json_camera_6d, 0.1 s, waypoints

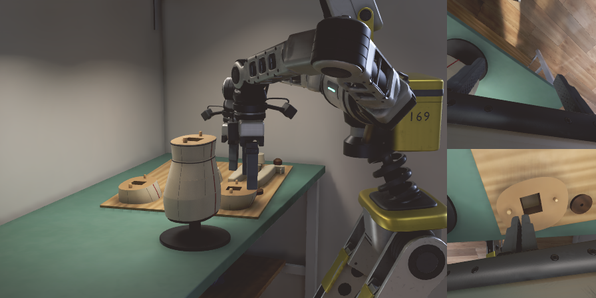R 27 45 1759, -3 98 22, 22 -21 95, 4. L 54 56 1329, 0 98 20, 4 20 -98, 110. Base. Camera 524, 0 -98 -20
{"right": {"position": [0.027, 0.045, 1.759], "rotation": [-0.975, -0.078, 0.210, 0.222, -0.206, 0.953], "gripper": 0.004}, "left": {"position": [0.054, 0.056, 1.329], "rotation": [0.999, -0.012, 0.042, 0.043, 0.205, -0.978], "gripper": 0.110}, "base": [0.000, 0.000, 0.000]}

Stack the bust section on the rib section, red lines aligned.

{"right": {"position": [0.029, 0.074, 1.787], "rotation": [-0.984, -0.036, 0.177, 0.180, -0.203, 0.963], "gripper": 0.007}, "left": {"position": [0.054, 0.055, 1.329], "rotation": [0.999, -0.013, 0.041, 0.043, 0.204, -0.978], "gripper": 0.110}, "base": [0.000, 0.000, 0.001]}
